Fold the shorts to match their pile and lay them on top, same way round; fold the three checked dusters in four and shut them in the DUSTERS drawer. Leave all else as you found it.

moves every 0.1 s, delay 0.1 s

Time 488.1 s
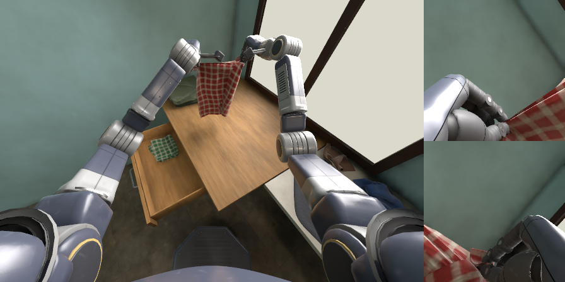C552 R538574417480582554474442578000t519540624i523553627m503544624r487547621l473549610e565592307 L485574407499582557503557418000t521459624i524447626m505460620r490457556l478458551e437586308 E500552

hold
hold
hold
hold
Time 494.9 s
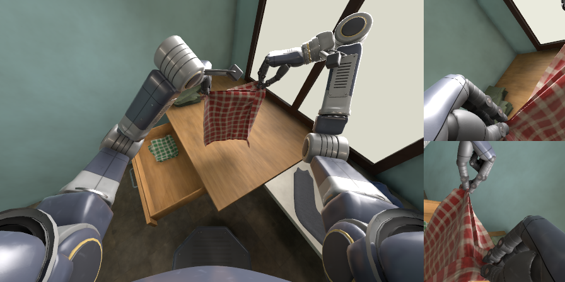C552 R547574362469595509409468526000t519540624i522554627m504542623r487547621l473549610e584590303 L498574353504595532488532406000t520459624i524447626m505460620r490457556l478458551e437589307 E500552

R506503465500490495500e524501486 L506501466495504501500e506496502
R506503465500491496500e524500485 L506502466495504501500m499507495e499489504
R506502465499491496500e524498485 L506502466495504501500e491479505
R506502465499491495500e524496484 L505501466495504501500e485470505
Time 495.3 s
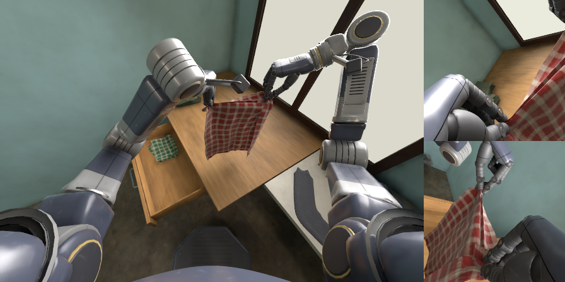C552 R550575347476597505404475513000t519541624i522554627m504542623r487547621l473549610e595590297 L501575338505597525482526405000t520459624i524447627m505461620r490457556l478458551e439587309 E500552

R505501465500491495500e524495483 L505501466495505501500e485467503
R505501464500490496500e523494482 L505502465495505501500i494523489e489468503
R506502464499490496500e523492481 L505502465495504502500e494470502
R506502465499491496500e523490479 L505502465494504502500e498473502
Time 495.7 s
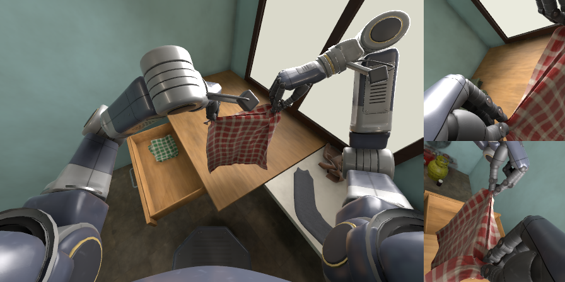C552 R553576332482598502402482500000t519541624i522554627m504542623r487547621l473549610e605588290 L503576323504598518475519405000t520459624i524447627m505461620r490457556l478458551e433573311 E500552

R506502465500491496500e523487478 L506502465494504501500e501475501
R506502466500491496500e521487478 L506502467495504501500e503477501
R504501472499492496500e517487482 L504501473496504500500e502479499
R502500480499494497500e513488486 L503501480497503500500e499483499
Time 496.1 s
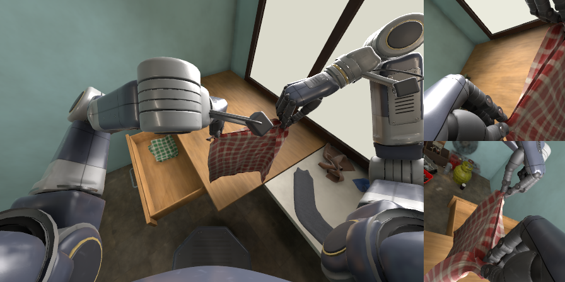C552 R556578318489599500401489487000t519541624i522554627m504542623r487547621l473549610e615584280 L506577308503599511469512406000t520459624i524447627m505461620r490457556l478458551e434561311 E500552

R500500489e507493492 L501500489e499490499
hold
hold
R500499499
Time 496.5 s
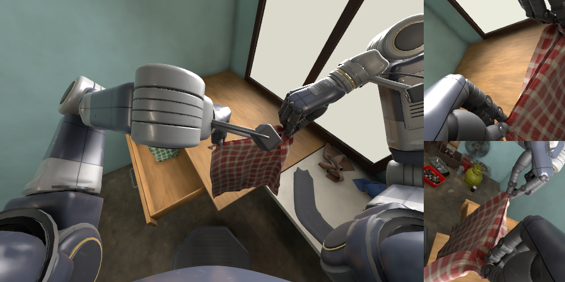C552 R557578313492600498402492482000t519541624i522554627m504542623r487547621l473549610e619580277 L507577303503600509467509406000t520459624i524447627m505461620r490457556l478458551e434556311 E500552

hold
hold
hold
L498500499
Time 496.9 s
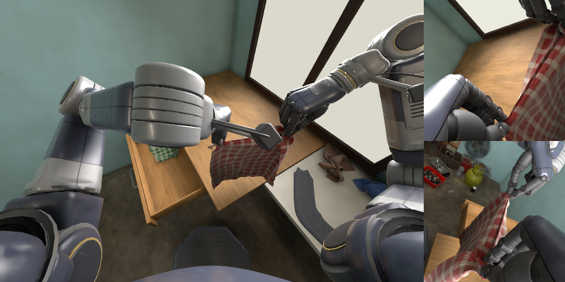C552 R557578312491600498402491482000t519541624i522554627m504542623r487547621l473549610e619580276 L507577303503600508467509406000t520459624i524447627m505461620r490457556l478458551e434556311 E500552

hold
hold
hold
hold
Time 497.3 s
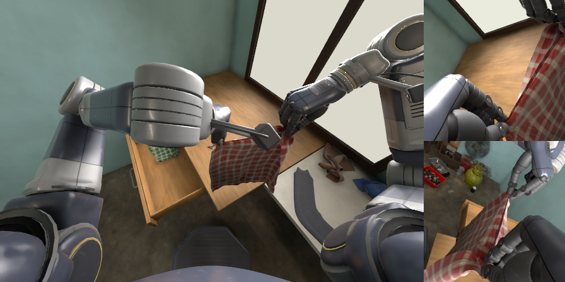C552 R557578312491600498402491482000t519541624i522554627m504542623r487547621l473549610e619580276 L507577303503600508467509406000t520459624i524447627m505461620r490457556l478458551e434556311 E500552

hold
hold
hold
hold
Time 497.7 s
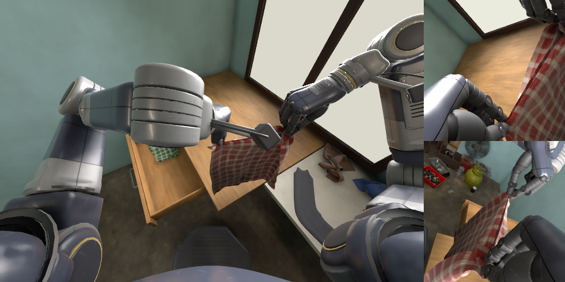C552 R557578312491600498402491482000t519541624i522554627m504542623r487547621l473549610e619580276 L507577303503600508467509406000t520459624i524447627m505461620r490457556l478458551e434556311 E500552

hold
hold
hold
hold
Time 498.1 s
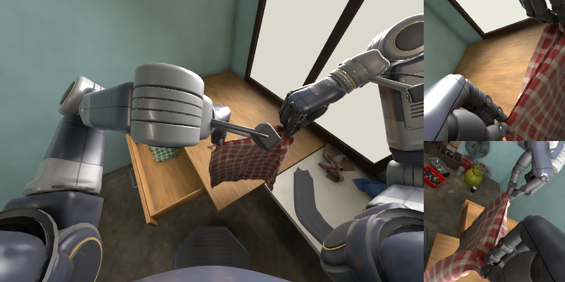C552 R557578312491600498402491482000t519541624i522554627m504542623r487547621l473549610e619580276 L507577303503600508467509406000t520459624i524447627m505461620r490457556l478458551e434556311 E500552

hold
hold
hold
hold
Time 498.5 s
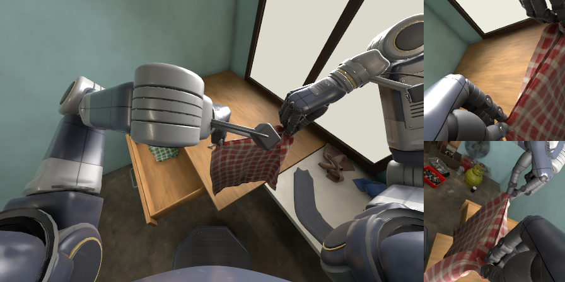C552 R557578312491600498402491482000t519541624i522554627m504542623r487547621l473549610e619580276 L507577303503600508467509406000t520459624i524447627m505461620r490457556l478458551e434556311 E500552

hold
hold
hold
hold
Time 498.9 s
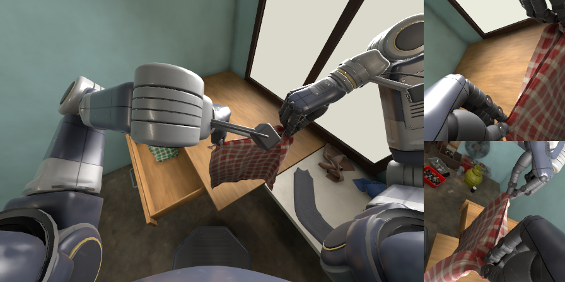C552 R557578312491600498402491482000t519541624i522554627m504542623r487547621l473549610e619580276 L507577303503600508467509406000t520459624i524447627m505461620r490457556l478458551e434556311 E500552

hold
hold
hold
hold
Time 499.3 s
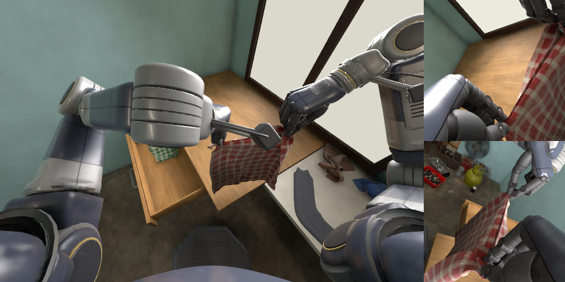C552 R557578312491600498402491482000t519541624i522554627m504542623r487547621l473549610e619580276 L507577303503600508467509406000t520459624i524447627m505461620r490457556l478458551e434556311 E500552

hold
hold
hold
hold
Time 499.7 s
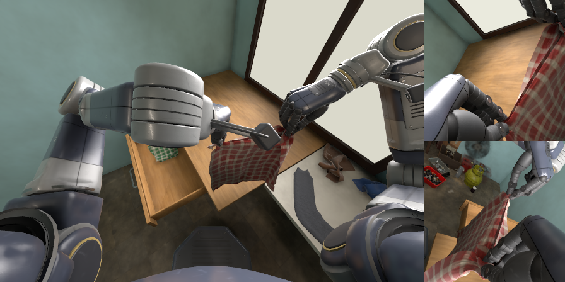C552 R557578312491600498402491482000t519541624i522554627m504542623r487547621l473549610e619580276 L507577303503600508467509406000t520459624i524447627m505461620r490457556l478458551e434556311 E500552

hold
hold
hold
hold
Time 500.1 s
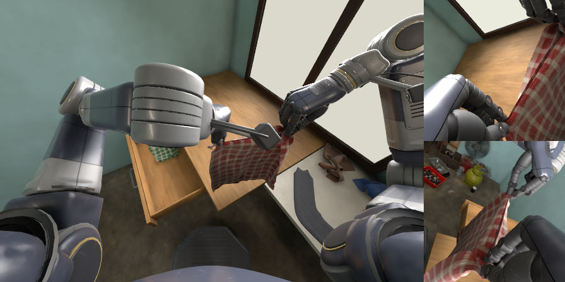C552 R557578312491600498402491482000t519541624i522554627m504542623r487547621l473549610e619580276 L507577303503600508467509406000t520459624i524447627m505461620r490457556l478458551e434556311 E500552

hold
hold
hold
hold
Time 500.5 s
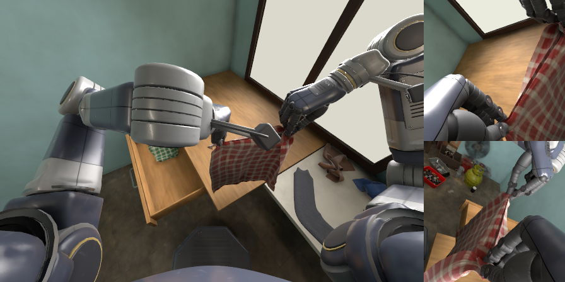C552 R557578312491600498402491482000t519541624i522554627m504542623r487547621l473549610e619580276 L507577303503600508467509406000t520459624i524447627m505461620r490457556l478458551e434556311 E500552

hold
hold
hold
hold
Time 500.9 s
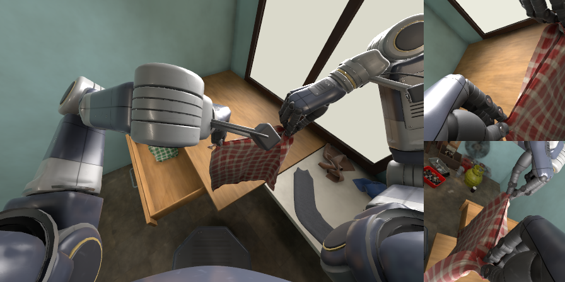C552 R557578312491600498402491482000t519541624i522554627m504542623r487547621l473549610e619580276 L507577303503600508467509406000t520459624i524447627m505461620r490457556l478458551e434556311 E500552

hold
hold
hold
hold
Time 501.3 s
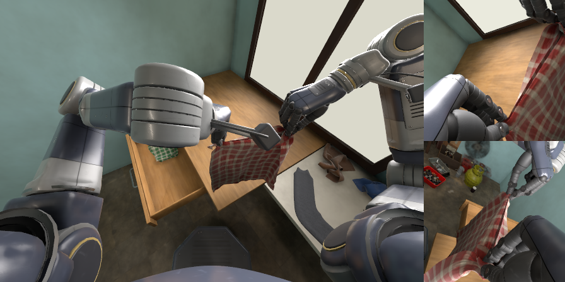C552 R557578312491600498402491482000t519541624i522554627m504542623r487547621l473549610e619580276 L507577303503600508467509406000t520459624i524447627m505461620r490457556l478458551e434556311 E500552

R499505500e501501498 L499505500500499500500e496500499
R498512502e503502495 L499512502e491499499
R498518505e504502492 L498518504500498500500e486498497
R498523507e504501491 L497523507500497500500e484496495
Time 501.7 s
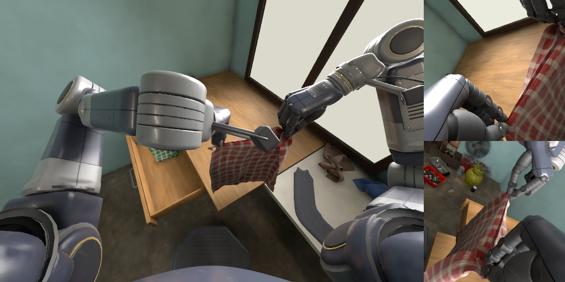C552 R557580313491600498402491482000t519541624i522554627m504542623r487547621l473549610e619581275 L507580304503600508468509406000t520459624i524447627m505461620r490457556l478458551e432556311 E500552

R497522512e503499496 L496522512500496500500e484495495
R496519517e498499504 L495519517500495500500e483493493
R495517520e494503509 L495518520500495500500e484493493
R495517520e493505511 L495517521500495499500e488500496
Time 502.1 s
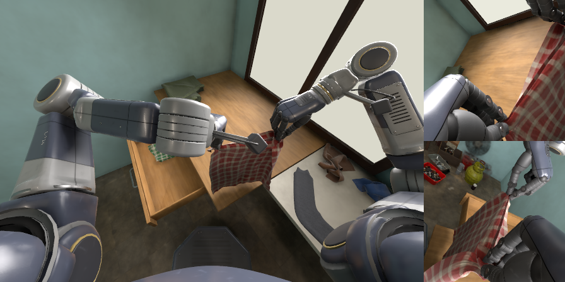C552 R556590319491600498402491482000t519541624i522554627m504542623r487547621l473549610e620581274 L506590310502600508473508404000t520459624i524447627m505461620r490457556l478458551e426553308 E500552

R495517520e492505511 L495517520500495499500e491507497
R496517519e492505511 L495517520501495500500e493510499
R496517519e492504511 L495517520501495500500e495510499
R496517520e491503511 L496517519500495500500e496510499
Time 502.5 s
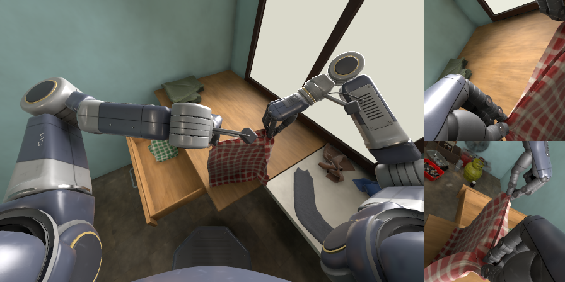C552 R554598328491600498402491482000t519541624i522554627m504542623r487547621l473549610e617583278 L504598319502600508481508402000t520459624i524447627m505461620r490457556l478458551e422555307 E500552

R496517520e491503511 L496518519500495500500e497510500
R496518519 L495518520501495500500
R495517519 L495517520501495500500e497516500
R495517519501501499500e493502508 L495517519500495500500e498518500
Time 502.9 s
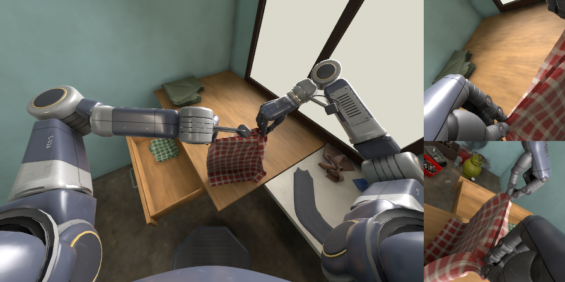C552 R552607337491600498402491482000t519541624i522554627m504542623r487547621l473549610e613585283 L502607328501600508488508401000t521459624i524447627m505461620r490457556l478458551e421559307 E500552

R496517519501504499500e491502510 L496517519499496500500e498514499
R496517520501506498500e490503509 L496517519499497500500e498511500
R496517519501506498500 L496518519498497500500e497511499
R496518519500506497500e488506510 L495518519498497500500e499509499
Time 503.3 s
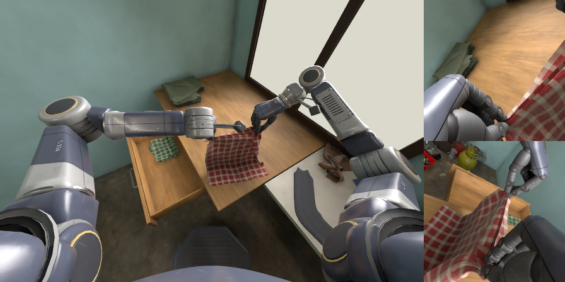C552 R550615347493600499401493487000t519541624i522554627m504542623r487547621l473549610e609586287 L501615337500600507495507400000t521459624i524447627m505462619r490457556l478458551e420566307 E500552

R496518519500506497500 L495518519498497500500e501508500
R495517519501506498500 L496518520498497499500e502508500
R496517519501507498500 L496517519499497499500e503509500
R496518519501507498500 L496517519499497500500m500503498
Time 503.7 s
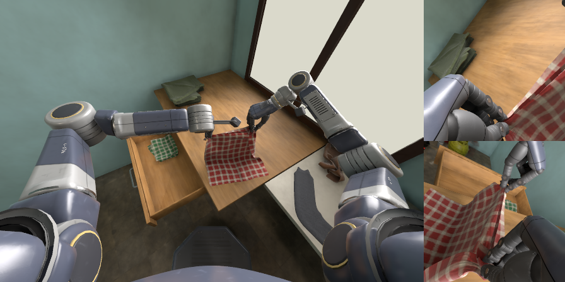C552 R549623356496600499400496496000t519541624i522554627m504542623r487547621l473549610e604588291 L499623346500600503499503400000t521459624i524446627m505465617r490457556l478458551e420569306 E500552

R496518519501506498500 L496518519498497500500m500501500
R496517519501506497500 L496517520498498500500
R496518518500509498500 L496518519499498500500
R496518518500511499500 L496518518
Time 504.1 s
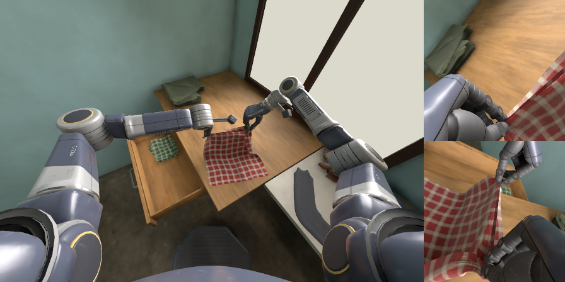C552 R547631365499600500400499506000t519541624i522554627m504542623r487547621l473549610e599589295 L497631355500600500503500400000t521458624i524446627m504467616r490457556l478458551e422574307 E500552

R496518518501512500500 L496518518e503507500
R496518518501513500500 L495518518e505506501
R497518518501513500500 L496518518e507508501
R497518518501513499500 L496518518e508509501
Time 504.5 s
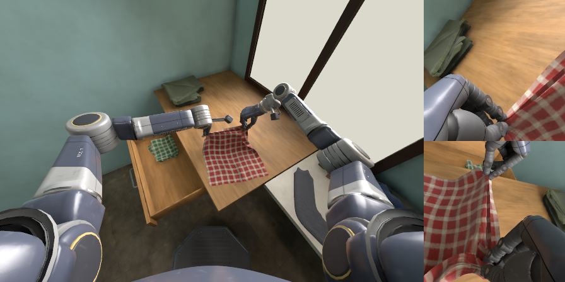C552 R545640373499600500403500524000t519541624i522554627m504542623r487547621l473549610e594591297 L496640364500600499505499400000t521458624i524446627m504467616r490457556l478458551e424577307 E500552

R496518518500514499500 L496518518
R496519518500514499500 L496519518500500500500
R496519518500513499500 L496519519499500500500
R497519518500513498500 L496518518498500500500
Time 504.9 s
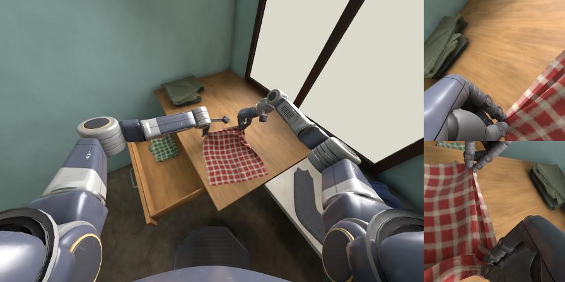C552 R544649382500600499410501544000t519541624i522554627m504542623r487547621l473549610e589593300 L494649373500600499504499400000t521458624i524446627m504467616r490457556l478458551e428582307 E500552

R497519518499513497500 L496518518498500499500
R496518517499513498500 L496518518498500499500t502469482
R497514514500511498500 L497514515
R499509509500507498500 L498509510500500500500
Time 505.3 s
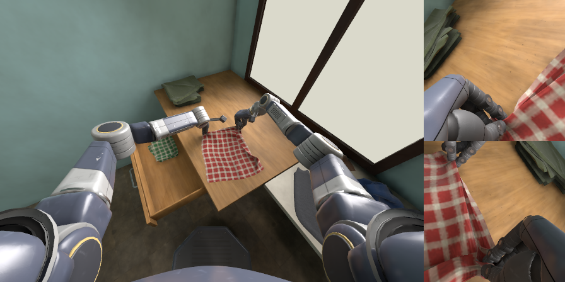C552 R542658390502600497421504561000t519541624i522554627m504542623r487547621l473549610e579593304 L493658381500600495504495400000t519455622i525444627m504467616r490457556l478458551e434586307 E500552

R499504504501504499500 L498504504
R500500500 L499500500
hold
hold
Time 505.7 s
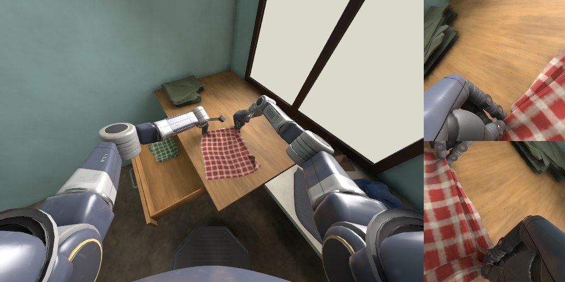C552 R542661393504600497425505566000t519541624i522554627m504542623r487547621l473549610e575593305 L492661384500600495504495400000t518454622i525444627m504467616r490457556l478458551e436587308 E500552

hold
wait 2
Rt500527486i497480491m501500499r500505501l499504500 Lt501477488i495520492m501494503r500500501l500500501
Rt498504496i499499498m500516502r499514502l497513501 Lt498500499i498501498m502477508r501503503
Rt496481501i499518500m499526503r499524501l499525501 Lt497524502i499481500m504462509r500502506l501503506
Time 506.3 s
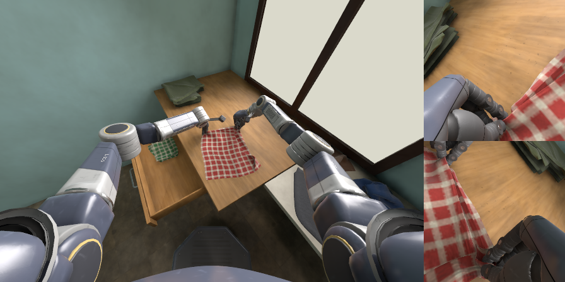C552 R542661394504600497425505566000t519541624i523554627m504544624r487549622l472551610e575593305 L492661384500600495504495400000t518453622i528445627m504464618r490458556l478458551e436587308 E500552

Rt496474501i498523499m500528502r500523500l501526500 Lt498529503i496478499m503465507r500502509l501502505
Rt497472502i498523499m501520500r501515499l502518499 Lt497536503i498481498m501471505r500500507
Rt499486500i499512499m501513499r501510499 Lt499517501i498490498m498485501l500500502
Rt500496500i500503500l500503499 Lt500506500m498490500l500500502
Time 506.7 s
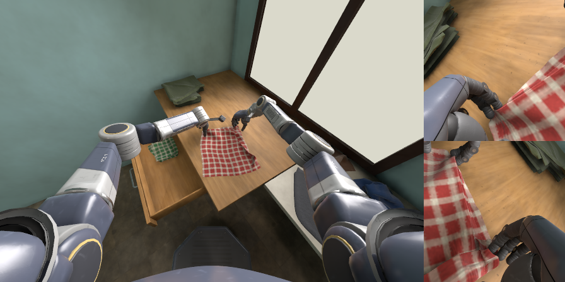C552 R542661393504600497425505566043t515516625i521577626m504573625r487574622l472578610e575593305 L492661384500600495504495400042t515482624i524423626m507427625r490460565l478460557e436587308 E500552

Rm500503500 Lm498493500r500500501
Rt500501500i500499500 Lm499495500l500500502
hold
Li500501500m501502500l501500501
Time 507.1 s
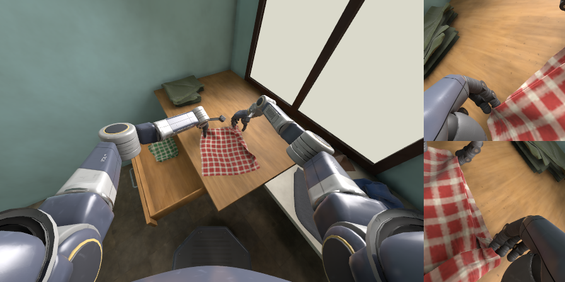C552 R542661393504600497425505566047t515515624i521578626m504578625r487578622l472580609e575593305 L492660384500600495504495400050t515484624i523420625m505418625r490460566l478461559e436587308 E500552

Li500502500m501504500
hold
hold
hold
hold
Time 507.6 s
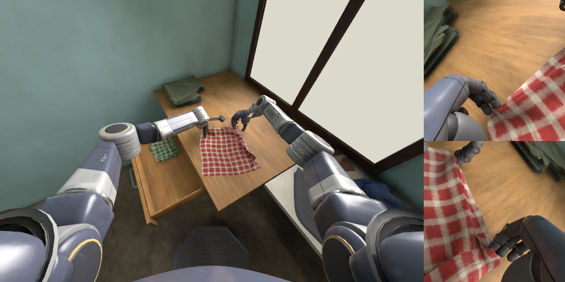C552 R542661393504600497425505566047t515516624i521578626m504578625r487578622l472580609e575593305 L492660384500600495504495400047t515484624i523422625m506422625r490460566l479460559e436587308 E500552

hold
R500499497
hold
L501500499
Le504497502
L500499499
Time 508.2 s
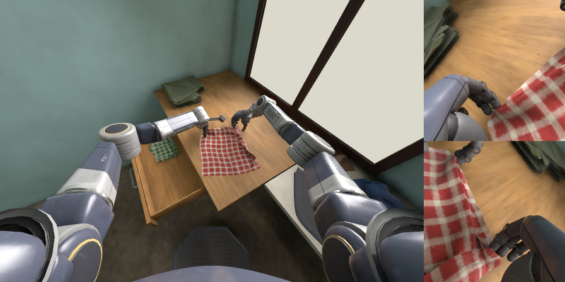C552 R542661393504600497425505566047t515516624i521578626m504578625r487578622l472580609e576593305 L492661384500600495504495400047t515484624i523422625m506422625r490460566l479460559e436587308 E500552

hold
hold
R502496498501500501500 L498497499501500500500
R505494498502501502500 L498495500503500500500
